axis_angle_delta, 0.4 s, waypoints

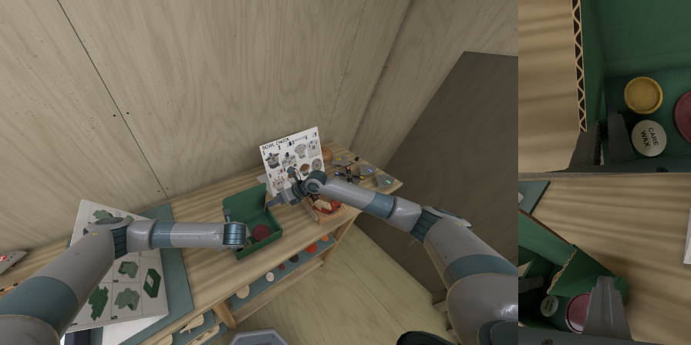R 622 -107 130, 26 58 -77, 55 -74 -37, 0. L 514 79 36, 40 16 -90, 39 -92 1, 9. Base. Camera 139 -11 772, 74 -7 -67, -10 -99 0

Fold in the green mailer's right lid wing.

right position: 0.8 4.5 -0.3; rotation: -0.71 -0.65 -0.26 3.3
left position: 0.4 -0.2 0.0; rotation: 0.36 0.24 0.90 1.4; gripper: 0.0
base: 0.0 0.0 0.0
